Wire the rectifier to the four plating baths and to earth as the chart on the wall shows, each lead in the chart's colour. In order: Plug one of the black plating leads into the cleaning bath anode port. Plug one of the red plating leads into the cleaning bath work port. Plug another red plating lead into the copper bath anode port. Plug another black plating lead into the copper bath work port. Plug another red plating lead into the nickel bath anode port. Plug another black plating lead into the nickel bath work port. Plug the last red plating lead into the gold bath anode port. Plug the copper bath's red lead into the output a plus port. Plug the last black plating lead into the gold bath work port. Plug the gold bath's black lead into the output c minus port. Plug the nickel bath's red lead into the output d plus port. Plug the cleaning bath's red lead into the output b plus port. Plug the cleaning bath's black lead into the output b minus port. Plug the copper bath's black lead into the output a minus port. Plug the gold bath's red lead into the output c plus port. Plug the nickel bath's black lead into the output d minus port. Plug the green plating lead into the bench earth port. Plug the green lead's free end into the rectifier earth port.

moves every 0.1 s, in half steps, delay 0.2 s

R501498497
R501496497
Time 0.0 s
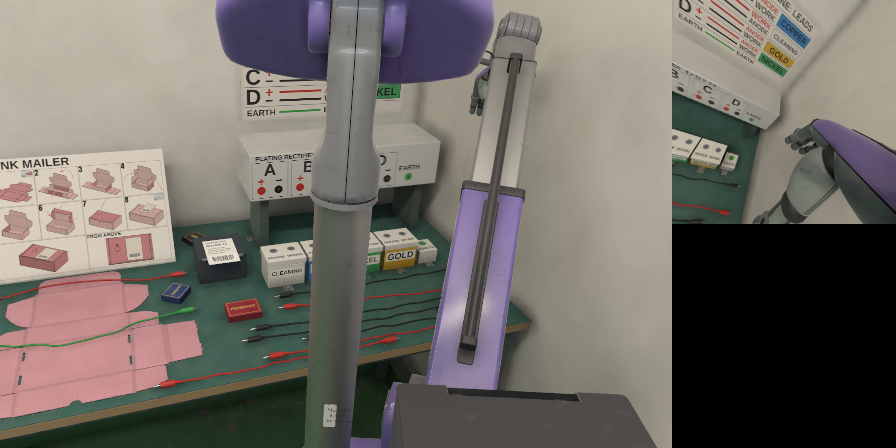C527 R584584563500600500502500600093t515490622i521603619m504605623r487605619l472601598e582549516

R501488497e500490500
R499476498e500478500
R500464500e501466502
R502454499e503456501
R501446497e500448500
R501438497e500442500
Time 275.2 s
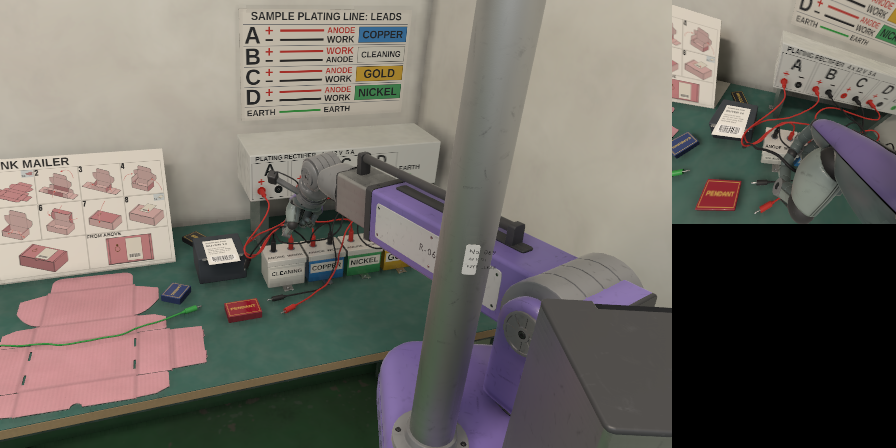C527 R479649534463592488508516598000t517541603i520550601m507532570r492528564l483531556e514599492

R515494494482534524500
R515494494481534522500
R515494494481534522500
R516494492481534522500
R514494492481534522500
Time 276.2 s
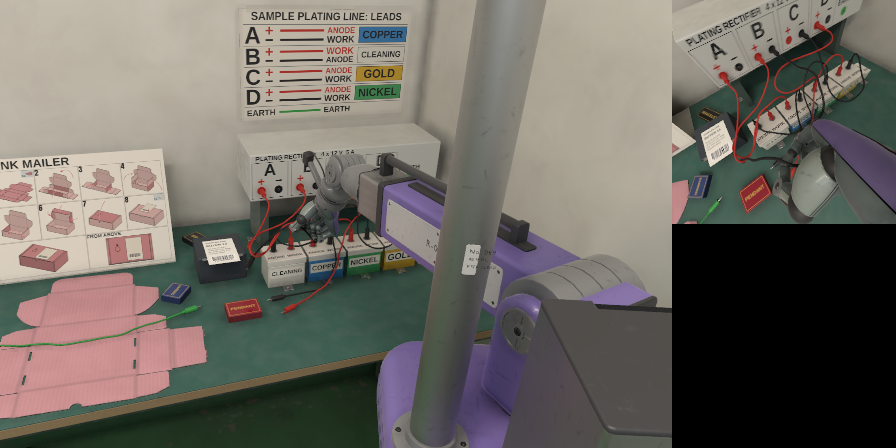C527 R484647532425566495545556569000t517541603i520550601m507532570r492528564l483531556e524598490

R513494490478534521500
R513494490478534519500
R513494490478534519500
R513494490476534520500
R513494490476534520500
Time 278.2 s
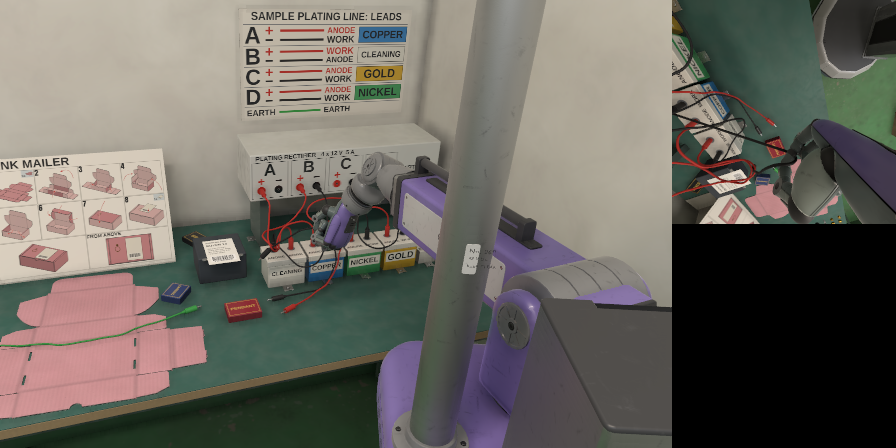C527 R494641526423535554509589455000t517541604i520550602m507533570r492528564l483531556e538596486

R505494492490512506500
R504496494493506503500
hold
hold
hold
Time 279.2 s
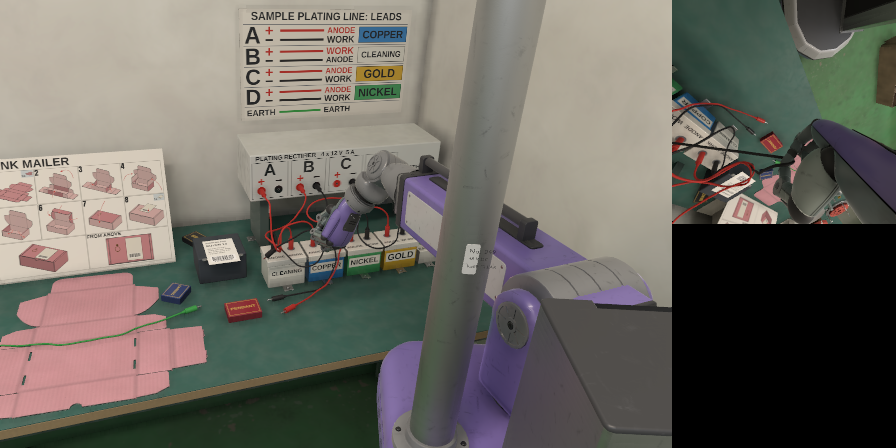C527 R495640525428537559498583445000t517541604i520550602m507533570r492528564l483531556e539596486

R503498497510488498500
R505500496517478495500
R506502498523470493500
R506504500529462491500
R507504502534456489500
R508504503536452488500
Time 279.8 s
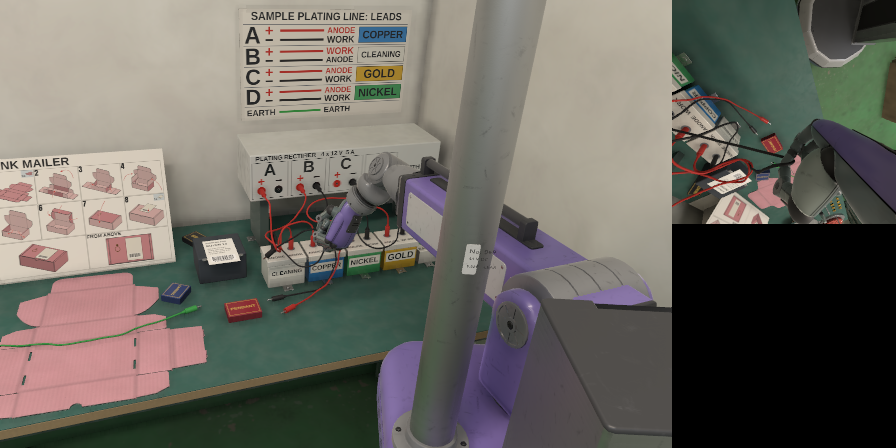C527 R495641525420533551508589456000t517541604i520550602m507533570r492528564l483531556e540597486

R508504503536452488500
R508506505537452490500
R507506506537452490500
R507504506537452490500
R506502504536452488500
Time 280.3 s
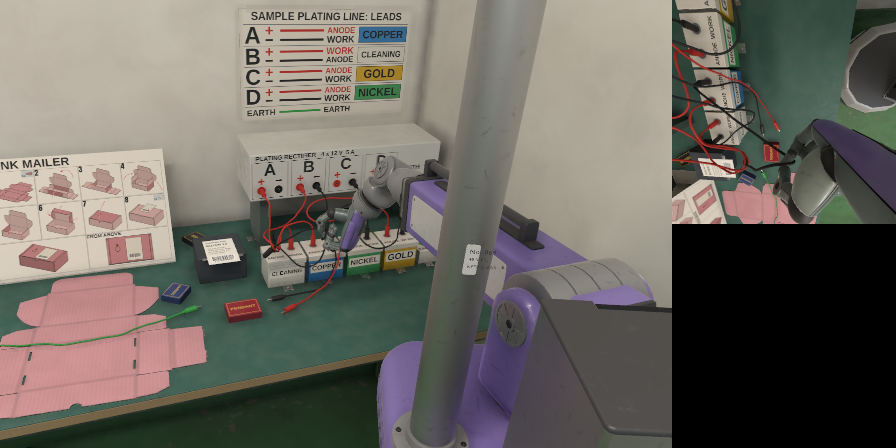C527 R496642525408529525527596492000t517541604i520550602m507533570r492528564l483531556e543600488

R506502504536452488500
R504502505536454488500
R504502505536454488500
R504502505536454488500
R504502505537452490500
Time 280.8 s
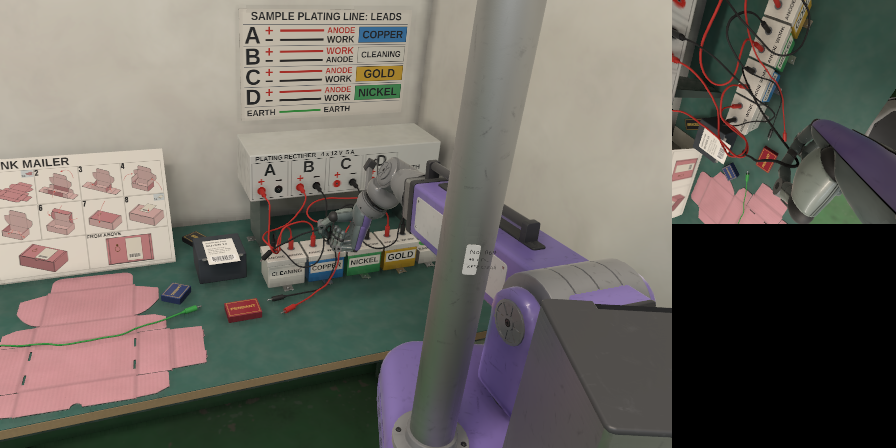C527 R497644526406535497532589533000t517541604i520550602m507533570r492528564l483531556e544601492

R504502505535452491500
R501500504534452489500
R501500504536452488500
R501500502536452488500
R503500501536452488500
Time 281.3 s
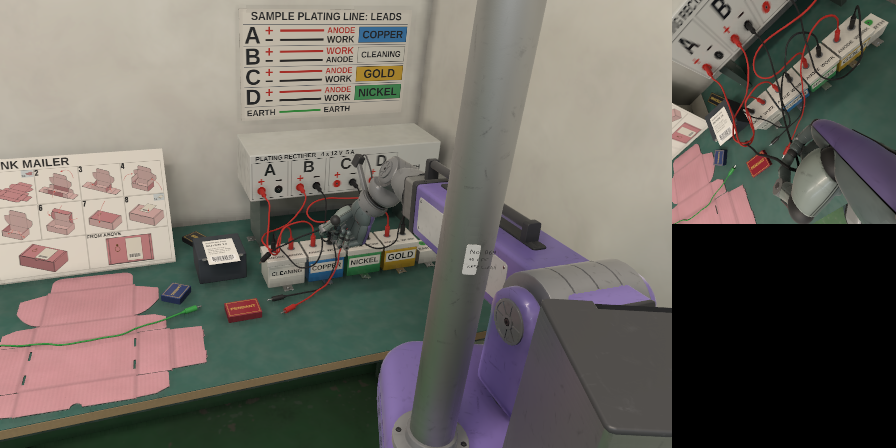C527 R497645526417548472519571568000t517541604i520550602m507533570r492528564l483531556e544601495

R501500502534452489500
R501500502534452489500
R501502502534452489500
R500500500536452488500
R500500500536452488500
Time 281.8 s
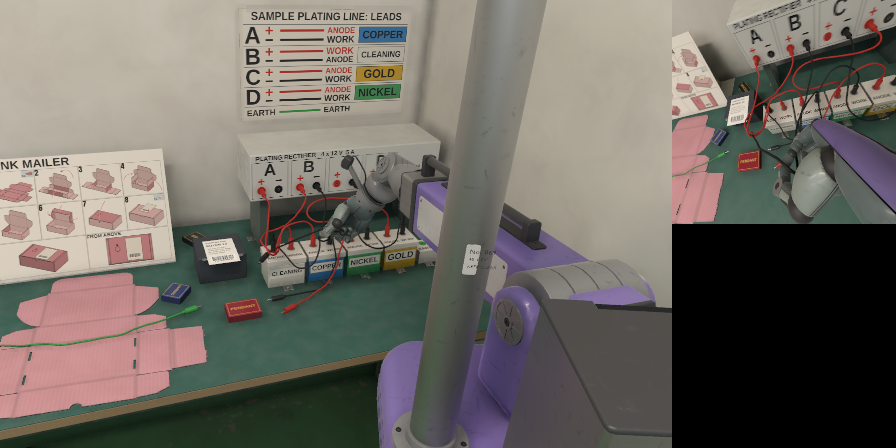C527 R498646527437566459492547588000t517541604i520550602m507533570r492528564l483531556e543600498

R502500499534452489500
R501502497534452489500
R501502497534452489500
R501500497534452489500
R501500497534452487500
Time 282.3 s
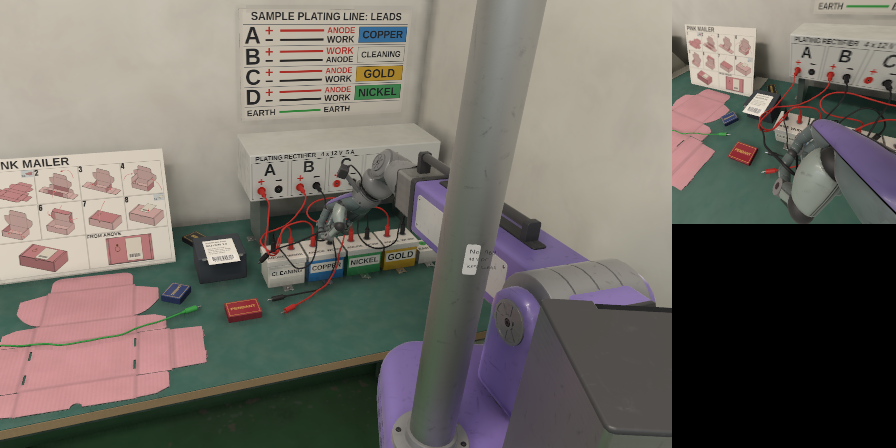C527 R498648527462583461458522588000t517541604i520550602m507533570r492528564l483531556e540600499

R501500497534452487500
R500502496535452486500
R500504496534454489500
R500508496532458488500
R503520497525472488500
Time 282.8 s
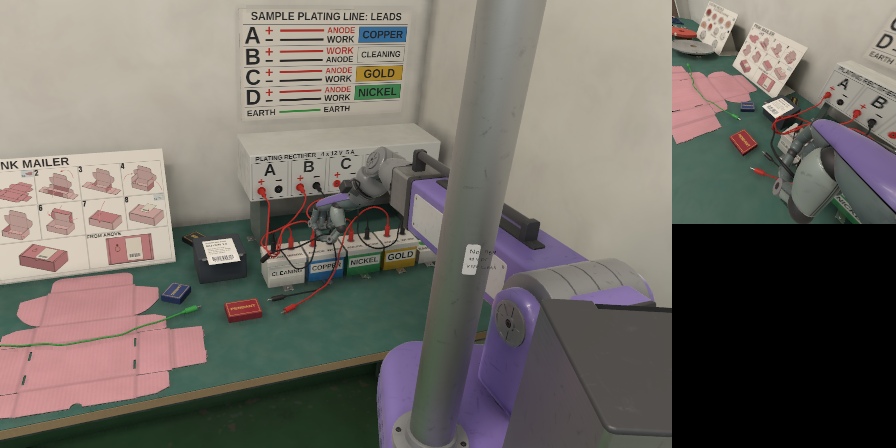C527 R499649527485596476428506569000t517541604i520550602m507533570r492528564l483531556e538599499

R503534497517490489500
R505550496509512490500
R505562496503528492500
R505570496502538495500
R506576498501544497500
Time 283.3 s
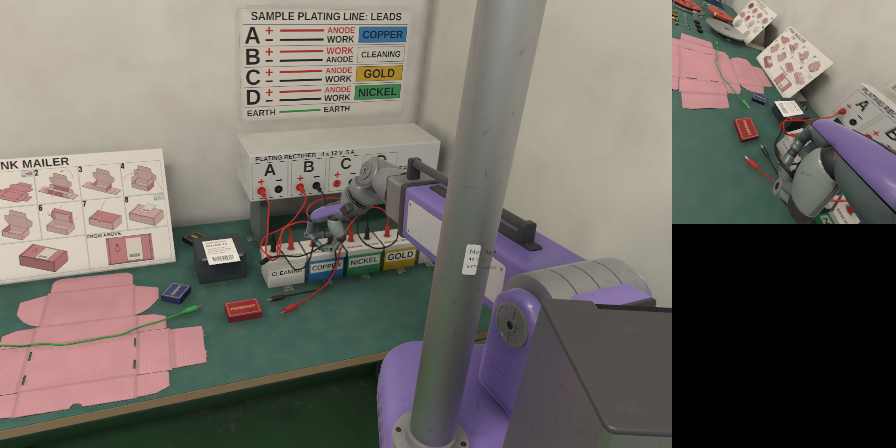C527 R500657527497599490421503561000t517541604i520550602m507533570r492528564l483531556e535605494

R507580495502544499500
R507576495504540500500
R507570495505536502500
R505560496505530502500
R503544497503520503500
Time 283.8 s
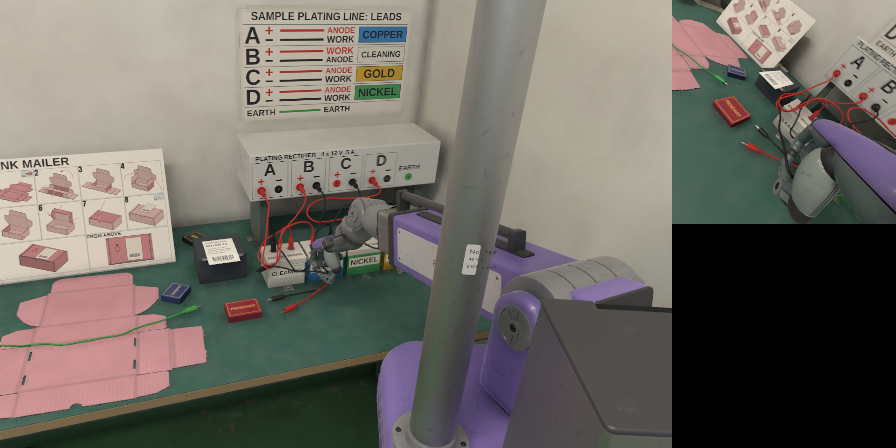C527 R501676526495600493446503584000t517541604i520550602m507533570r492528564l483531556e532621486

R504528499503512503500
R504512499503506501500
hold
hold
R500498500
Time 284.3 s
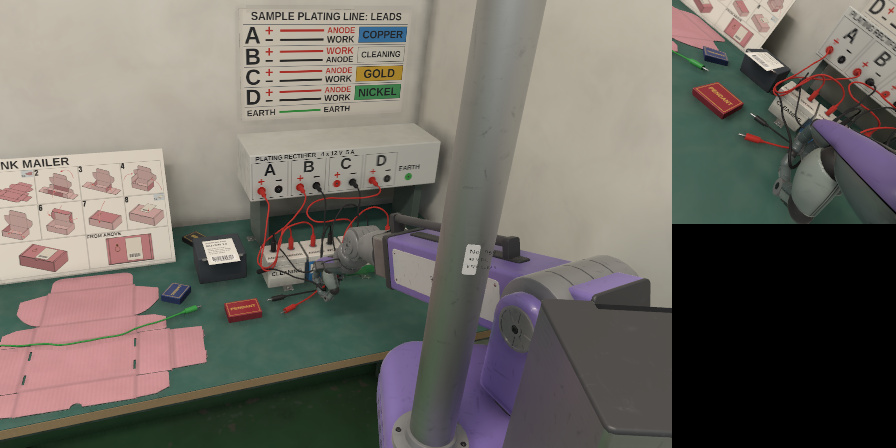C527 R501685526492600496457500590000t517541604i520550602m507533570r492528564l483531556e531627483

hold
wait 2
R511496502500496500500
R524494506497490499500
R541490512497480497500
R556488517497472497500
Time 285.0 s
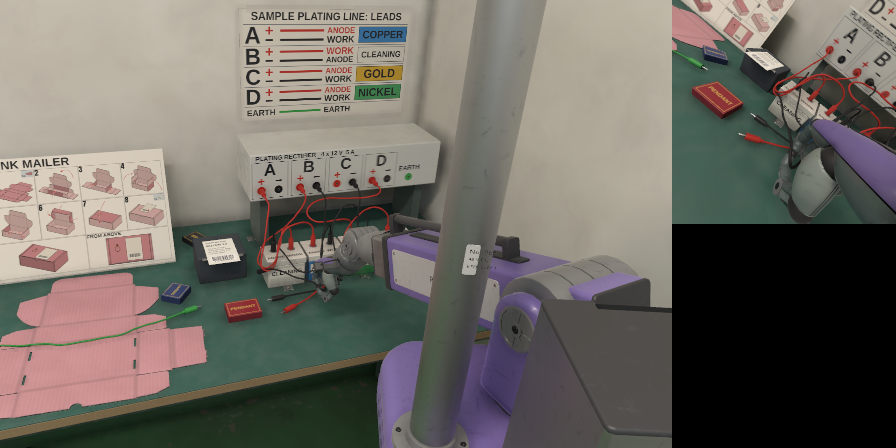C527 R502684526493600496456500590000t517541604i520550602m507533570r492528564l483531556e533626484

R566486520498464501500
R570486520499460503500
R568488525501460502500
R562490527500460500500
R558494529499462498500
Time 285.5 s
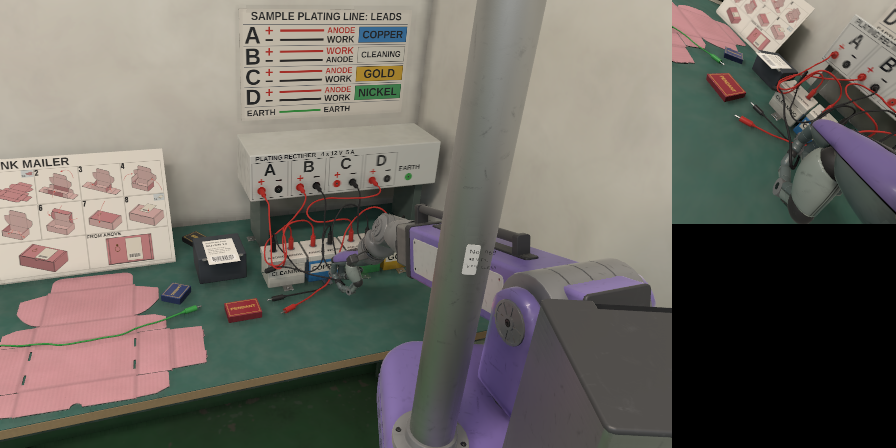C527 R516682531495600493434502575000t517541604i520550602m507533570r492528564l483531556e549624494

R557496529499462498500
R553500531499462498500
R551500532500460500500i502492494
R551498532499460503500
R548498529500464504500
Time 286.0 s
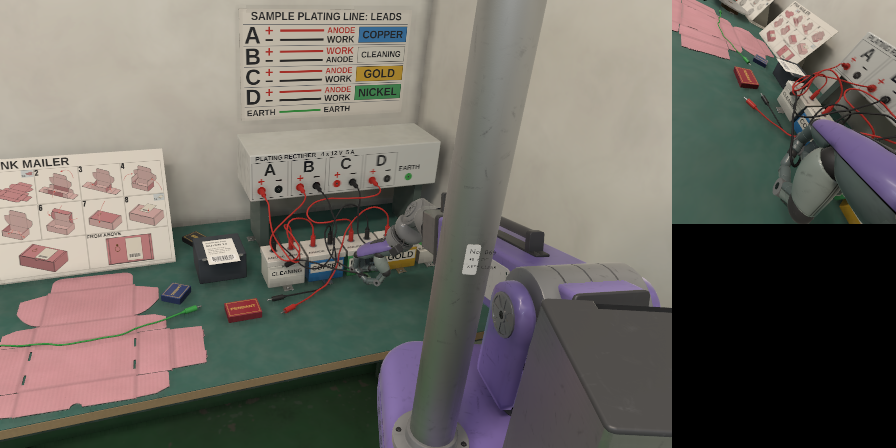C527 R529681538498600492413503549000t517541604i520550602m507533570r492528564l483531556e561624509

R538498522501472504500
R527498513501480502500
R513498506
hold
R502500499
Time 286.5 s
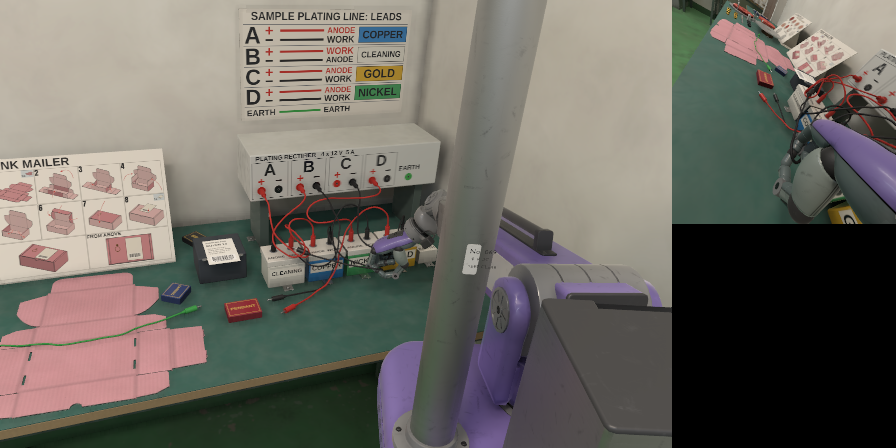C527 R538681544498600492404500526000t517541604i520550602m507533570r492528564l483531556e569625520

hold
hold
hold
hold
hold
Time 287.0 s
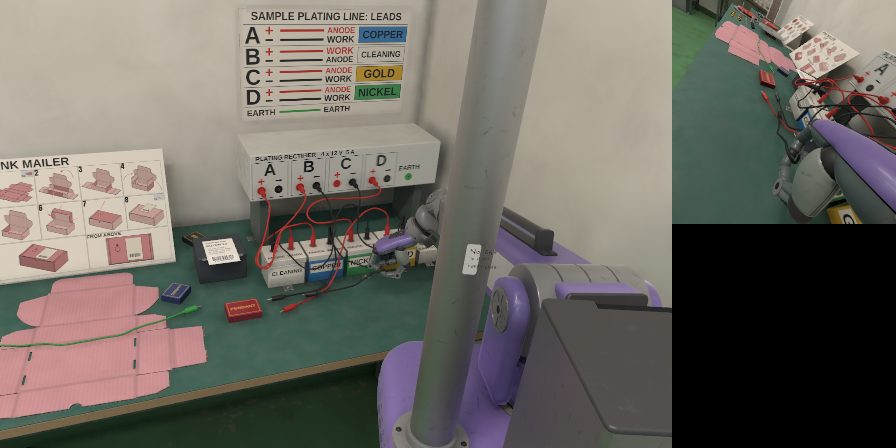C527 R538681544498600491403500526000t517541604i520550602m507533570r492528564l483531556e569625520

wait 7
R496488495501498502500
R489474489501496502500
R478456481500492500500
R467440476500490500500
R459426471500488500500
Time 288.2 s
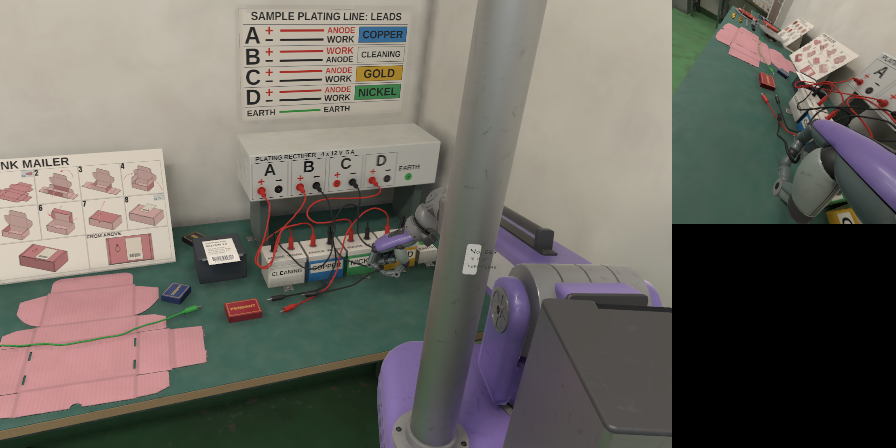C527 R537678543498600492403500524000t517541604i520550602m507533570r492528564l483531556e567622519

R458418469500488500500
R457420467500488500500
R460422468498488501500
R465430471499488503500
R472434472499488503500
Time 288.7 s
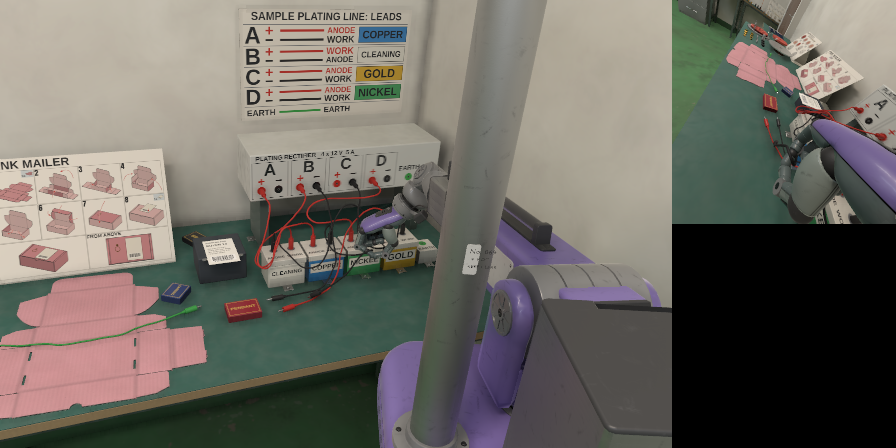C527 R527660536499600492401501515000t517541604i520550602m507533570r492528564l483531556e558606515

R477446475500488500500
R482458477500490500500
R493484481
R505510485
R515538490
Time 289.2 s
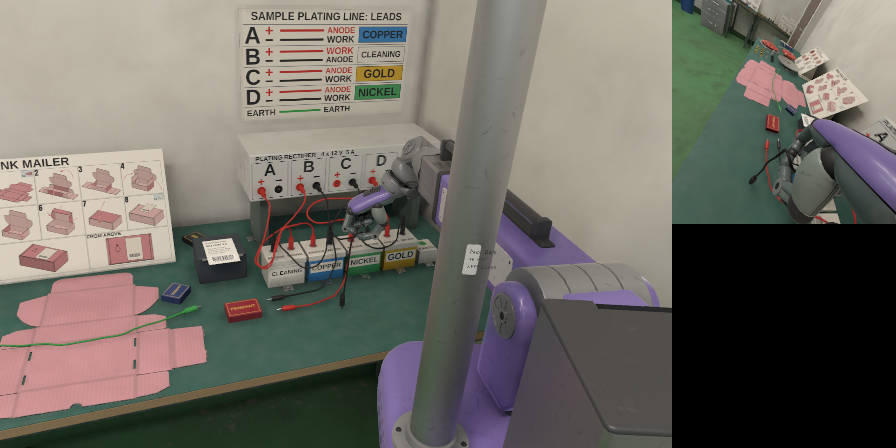C527 R520647530500600492400500506000t517541604i520550602m507533570r492528564l483531556e554597511

R524554495498504501500
R530562499500506500500
R533562502500506500500
R533558508500504500500
R536554516500504500500
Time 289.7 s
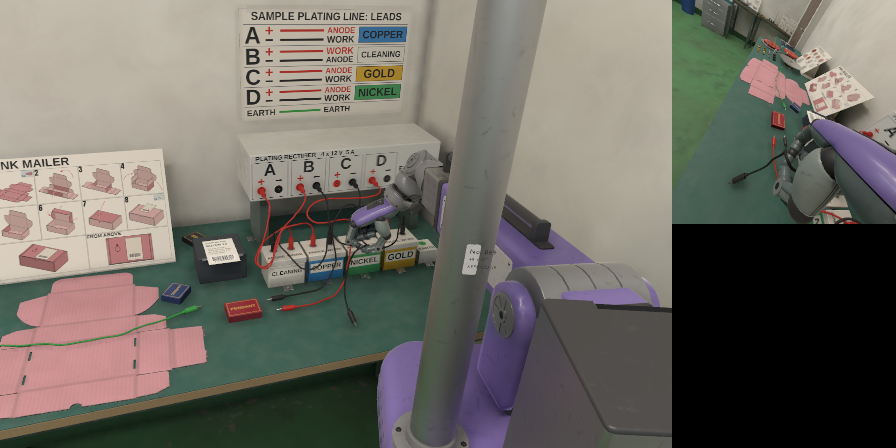C527 R525658529499600491400500508000t517541604i520550602m507533570r492528564l483531556e558607510

R538554522502506499500
R539556523502506499500
R537554524500506500500
R537554524500504500500
R539552523500504500500
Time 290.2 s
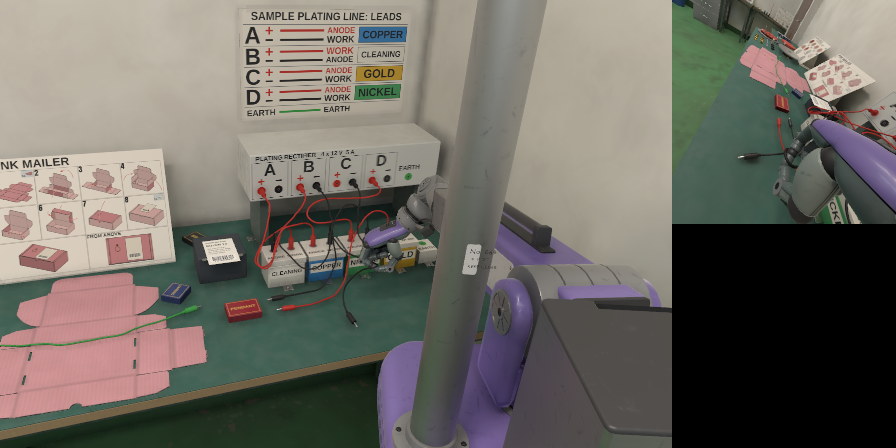C527 R533673533499600491401500512000t517541604i520550602m507533570r492528564l483531556e565619514

R539552523502504499500
R537548522502504499500
R533544519502504499500
R525532514500504500500
R516522509
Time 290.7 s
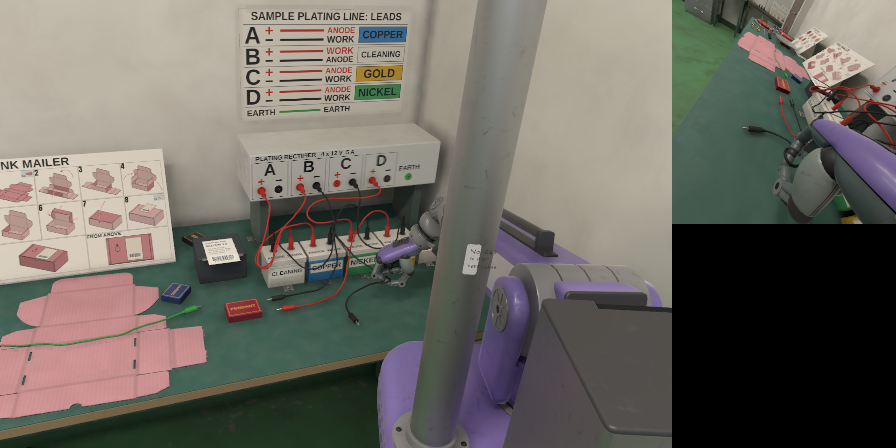C527 R542686539498600491401500516000t517541604i520550602m507533570r492528564l483531556e573630519

R508510505
hold
hold
hold
hold
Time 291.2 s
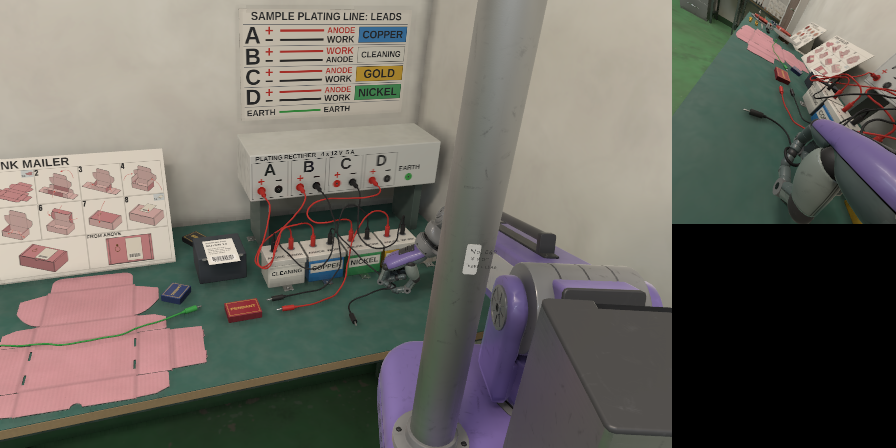C527 R545690541498600491401500517000t517541604i520550602m507533570r492528564l483531556e574633521

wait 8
Rt501508496i501494496m500500501r500501499
Rt500496507i498505509m500500503r500500503l500501504
Rt499480514i495527519m500502511r499501506l500501511
Rt499469515i495536518m500502513r499502512l499501510
Rm500502508
Rt499480505i499518502m499503507r500502506
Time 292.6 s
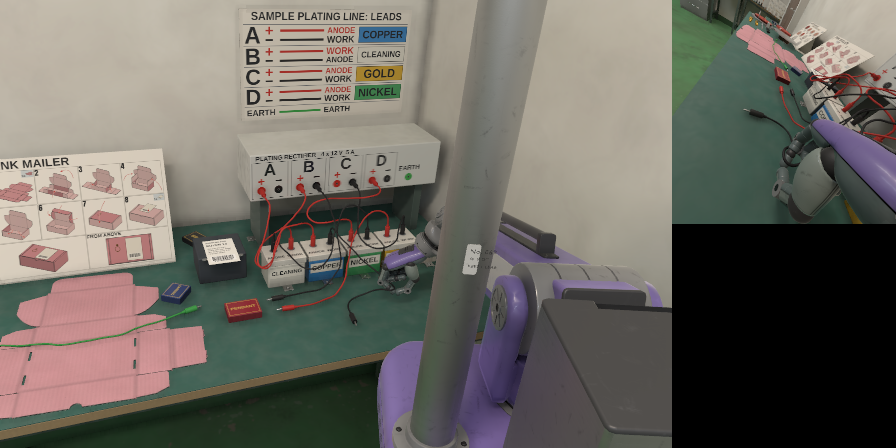C527 R545690541498600491401500517003t517531614i517564617m507533577r492529570l483531562e574633521

R501496497t499491501l500501505
R499496498
R499496498
Rt500499500m500500501
R499496498
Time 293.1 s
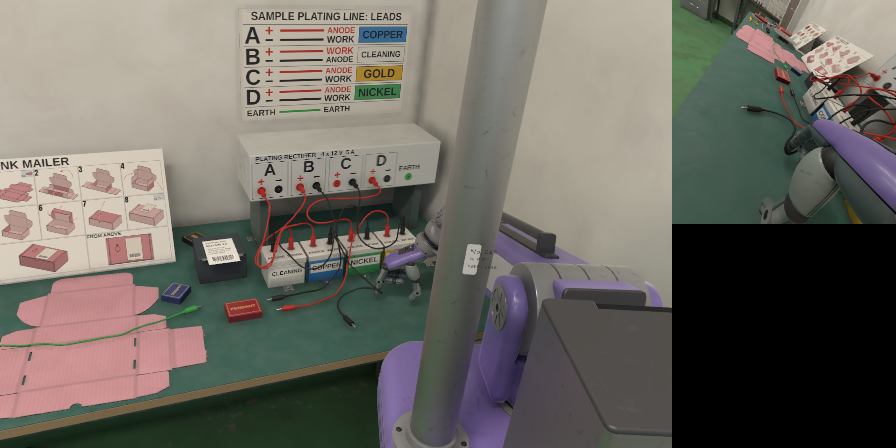C527 R545690541498600491401500517043t515506621i515590622m506537586r492532578l482532570e574632520

R499496498
R499496498
R499496498
R499494496
R497490497
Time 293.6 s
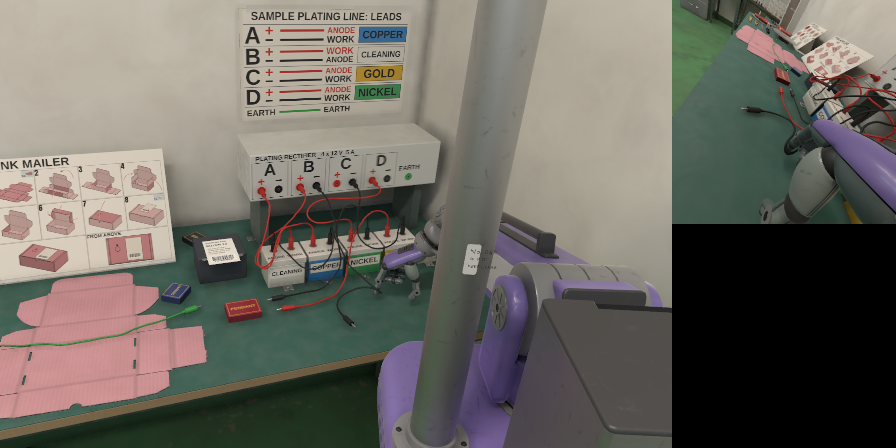C527 R544689541498600491401500517043t515505621i515590622m506537587r492532579l482532570e574632520

R492482495
R484472493
R484462491
R486456491
R490452491
